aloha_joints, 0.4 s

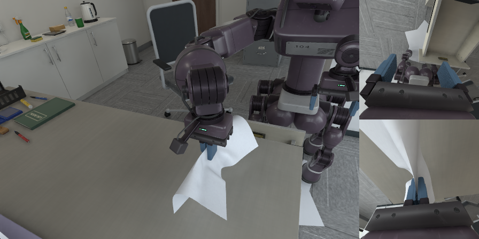R joints 130 50 -60 53 79 -100 32, 948 -187 860, 0 1 -100, -2 -100 -1, 2. L joints 109 55 -47 130 -95 111 -85, 600 77 827, 0 0 -100, 0 -100 0, 94. Torso joints 8. Camera 1294 -42 1225, -69 -44 -58, -46 88 -11
[1.902, 0.956, -0.823, 2.271, -1.660, 1.943, -1.482, 1.00, 2.276, 0.865, -1.045, 0.918, 1.379, -1.746, 0.560, 0.02, 0.008]

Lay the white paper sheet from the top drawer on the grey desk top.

[1.901, 0.957, -0.822, 2.271, -1.660, 1.941, -1.483, 1.00, 2.253, 0.792, -1.056, 0.768, 1.335, -1.669, 0.473, 0.03, 0.008]
